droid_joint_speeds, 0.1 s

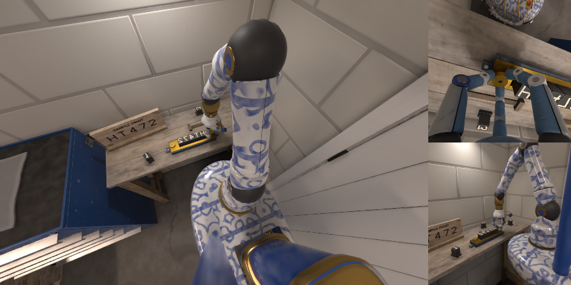R joints 9 18 8 130 -3 32 -79, 401 -8 45, 0 2 -100, 18 98 2, 21, tips 0 -18 146, 17 9 146, -16 10 146. Torso joints 541. Base. Camera 1 128 687, 45 -17 -88, -36 -93 0

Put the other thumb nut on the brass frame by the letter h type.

[0.04, -0.03, 0.05, 0.00, -0.02, 0.03, -0.16, 0.86, 0.000, -0.031, 0.010, 0.051, 0.020, 0.020, -0.041, 0.010, 0.010, 0.000, 0.000, 0.000, 0.00]
